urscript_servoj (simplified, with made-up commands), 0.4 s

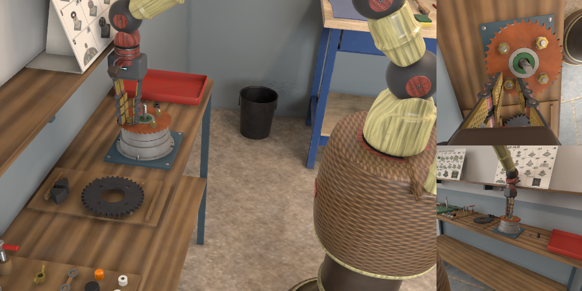R joints 1 35 24 66 2 56 93, 723 19 123, 0 0 -100, -100 10 0, 24. Torso joints 247. Base. Camera 373 1166 800, 7 -84 -54, -99 -12 6
servoj([0.0252, 0.6130, 0.4153, 1.1468, 0.0381, 0.9748, 1.6200])
rq_move(208)
set_torso([0.247])
set_base([0.000, 0.000, 0.0000])

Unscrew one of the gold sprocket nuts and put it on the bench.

servoj([0.0260, 0.6159, 0.4146, 1.1447, 0.0388, 0.9768, 1.9181])
rq_move(233)
set_base([0.000, 0.000, 0.0002])
